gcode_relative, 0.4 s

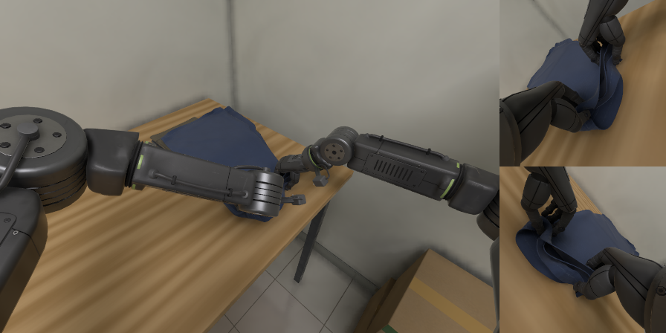R 542 -202 817, 4 4 -100, 66 74 5, 5, tips 13 31 104, 17 50 106, 1 48 105, -11 43 103, -23 43 92. L 481 -102 816, 1 0 -100, -100 -2 -1, 0, tips 17 -40 100, 18 -53 106, 3 -51 106, -12 -47 104, -24 -45 92. Base. Head -12 42. Camera 134 -18 1283, 73 -15 -67, -21 -98 0

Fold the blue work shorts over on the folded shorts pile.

T1 G91 G1 X-5.2 Y-3.9 Z7.1 A0.0 B0.0 C0.0 S0.0
T1 M100 (ring) 0.2 -1.3 -0.2
T1 M100 (little) 0.0 -0.9 0.0
T2 G91 G1 X-6.0 Y-4.7 Z6.7
T2 M100 (middle) 0.3 1.9 -0.4
